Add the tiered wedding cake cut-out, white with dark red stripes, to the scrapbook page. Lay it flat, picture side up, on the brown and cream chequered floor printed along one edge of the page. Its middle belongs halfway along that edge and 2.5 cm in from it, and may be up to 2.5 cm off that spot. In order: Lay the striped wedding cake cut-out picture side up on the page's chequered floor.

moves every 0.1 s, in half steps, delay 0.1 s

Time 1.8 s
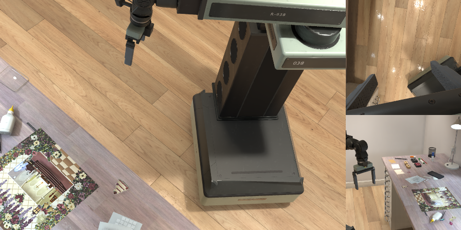C559 R499816494493600498533504594110e529749497

hold
R499500496502500499500
R497500491504500499496
R493500481506502500500
R487500471511504500492
R483498459515506501500
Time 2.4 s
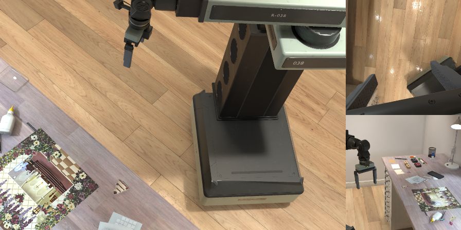C559 R498816490494600503534499594102e527749491

R480496452518508502496
R480494446520508503500
R478492442520506503496
R480492441519506506500
R482490439518506508496
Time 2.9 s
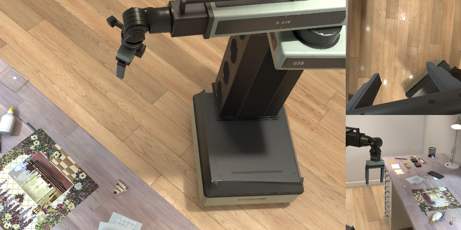C559 R493815478492598519540485591094e523749473

R483488436517506511500
R482486434517506511496
R483484432517506513500
R484482429516506515496
R487480426514506516500
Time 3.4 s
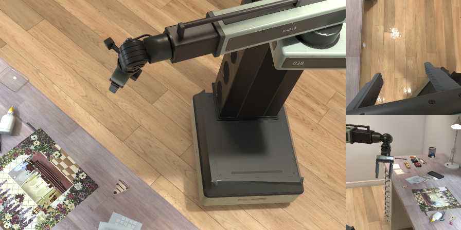C559 R488811459483591537548475584082e522749444

R491478424515506518496
R492476422513504519500
R494474419512504521497
R495472417512504521500
R500470413511504524496
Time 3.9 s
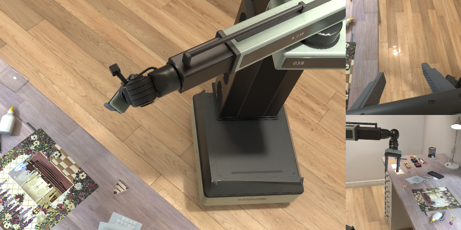C559 R486804437469581549557474578075e527749419

R503470411509502524500
R505468411507502525500
R508466407507502525500
R513464403506500528500
R518462404504500528500
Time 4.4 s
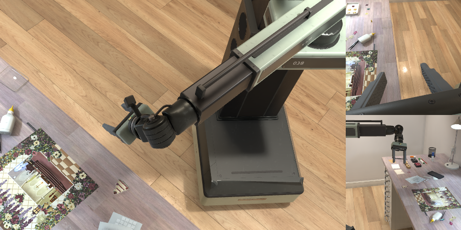C559 R488796415454570555563482576071e535749398

R522462402502500529500
R523464406502498527500
R524466416501498525500
R521472435499498520500
R514482457499498513500
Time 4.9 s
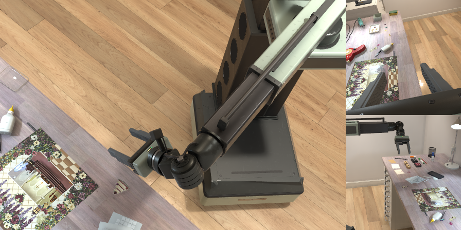C559 R495786390437555555565498576071e551749373

R507490478
R502496493499500503500
hold
R500500500500500500500
hold
R500502500
R500508500e501510502
